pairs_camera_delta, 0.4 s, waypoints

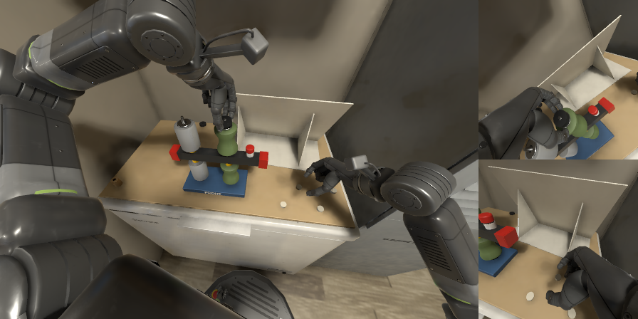R 206 69 469, -47 54 70, 15 -73 66, 32, tips 16 15 124, 15 79 125, 6 43 74, -10 40 66, -22 39 59. L -36 -97 387, 2 68 73, -28 71 -65, 39, tips 15 -20 124, 24 -74 125, 7 -74 125, -10 -40 66, -21 -39 59. Base. Head 23 44. Camera 1355, -2 -68 -74

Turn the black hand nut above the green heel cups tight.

R: position x=+0 y=+0 z=+0 grip=+1 thumb thumb_x=+1 thumb_y=+0 thumb_z=+0 index index_x=+0 index_y=+0 index_z=+0 middle middle_x=+0 middle_y=+0 middle_z=+0 ring ring_x=+0 ring_y=+0 ring_z=+0 little little_x=+0 little_y=+0 little_z=+0 | L: position x=+0 y=+0 z=+0 rotation rx=+0.1 ry=+3.4 rz=+3.7 grip=-10 thumb thumb_x=+0 thumb_y=-7 thumb_z=+0 index index_x=+0 index_y=+1 index_z=+0 middle middle_x=+0 middle_y=+2 middle_z=+0 ring ring_x=+0 ring_y=+0 ring_z=+0 little little_x=+0 little_y=+0 little_z=+0 | base forward=+0 left=+0 turn_left=+0.0
